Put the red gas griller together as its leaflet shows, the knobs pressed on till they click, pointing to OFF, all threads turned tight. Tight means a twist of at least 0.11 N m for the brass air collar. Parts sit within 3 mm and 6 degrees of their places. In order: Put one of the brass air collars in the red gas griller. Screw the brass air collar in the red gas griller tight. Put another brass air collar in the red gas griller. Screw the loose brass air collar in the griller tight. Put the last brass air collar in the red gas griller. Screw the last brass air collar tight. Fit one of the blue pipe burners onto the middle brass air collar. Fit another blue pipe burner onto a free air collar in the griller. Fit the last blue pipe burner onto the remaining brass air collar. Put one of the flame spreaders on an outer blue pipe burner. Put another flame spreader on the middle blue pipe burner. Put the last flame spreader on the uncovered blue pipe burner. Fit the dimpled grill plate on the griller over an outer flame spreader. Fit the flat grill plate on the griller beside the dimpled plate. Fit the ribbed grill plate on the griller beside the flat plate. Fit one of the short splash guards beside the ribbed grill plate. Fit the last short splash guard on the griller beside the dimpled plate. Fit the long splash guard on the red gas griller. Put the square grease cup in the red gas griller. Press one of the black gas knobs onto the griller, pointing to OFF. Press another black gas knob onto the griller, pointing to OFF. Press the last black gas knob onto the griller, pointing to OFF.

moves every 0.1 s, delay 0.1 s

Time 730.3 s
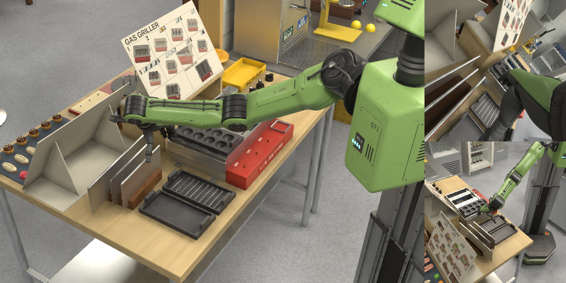C537 R453755574512599489529507596096t515475616i521619616m504619617r488620613e517703551

B500500539
B500500523
R500499502
R500500503
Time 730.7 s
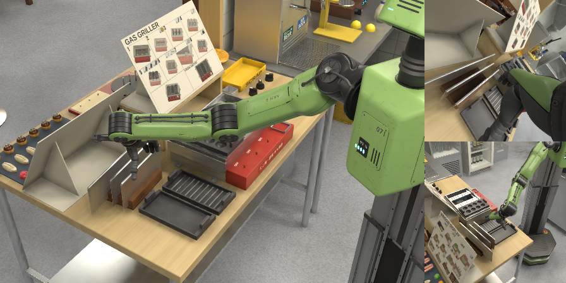C537 R445755558513599491519507598096t515475616i521619616m504619617r488620613e509703539

R500500502
hold
hold
R510510494503505501500
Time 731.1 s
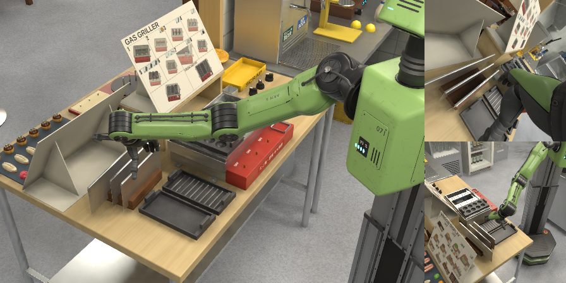C537 R445755559513599490519507598096t515475616i521619616m504619617r488620613e509703539

R521520489506510503500
R526524486507509505500
R524520487507506507500
R524518487506505510500
